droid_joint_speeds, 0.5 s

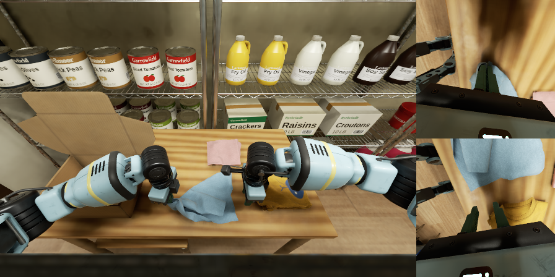R joints 78 37 -90 114 -111 85 -12, 367 -134 904, 1 0 -100, 100 0 1, 33. L joints 58 34 -68 113 57 -98 149, 369 138 887, 0 -1 -100, 98 -17 0, 2. Torso joints 509. Base. Head 0 44. Camera 106 0 1438, 72 0 -69, 0 -100 0

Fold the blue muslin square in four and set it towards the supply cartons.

[-0.06, -0.18, -0.13, -0.07, -0.12, -0.08, -0.03, 0.72, 0.00, 0.00, 0.00, 0.00, 0.00, 0.00, 0.00, 0.97, 0.001, 0.000, 0.000, 0.000, 0.00, 0.00]
